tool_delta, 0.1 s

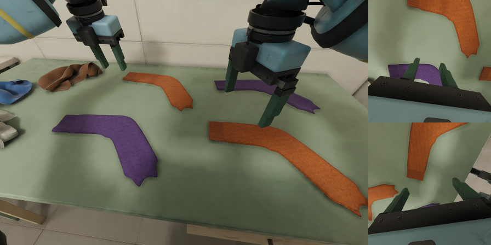R 126 189 250, 1 100 0, 33 0 -94, 110. L -209 194 436, 5 98 17, 97 0 -25, 50. Base. Head 10 45. Camera 1156, 0 71 71, 100 0 0

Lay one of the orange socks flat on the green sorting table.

R500501499500500500500 L499500499500500500500 B523500500
